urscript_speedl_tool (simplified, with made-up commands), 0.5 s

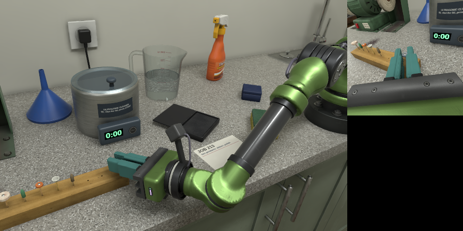R -95 365 423, -88 15 45, 46 1 89, 11. Camera 419, 2 51 86, 100 -5 0

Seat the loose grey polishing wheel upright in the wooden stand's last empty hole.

speedl(in_tool([-0.001, 0.000, 0.000, 0.00, -0.01, 0.00]), a=5)
rq_move(161)
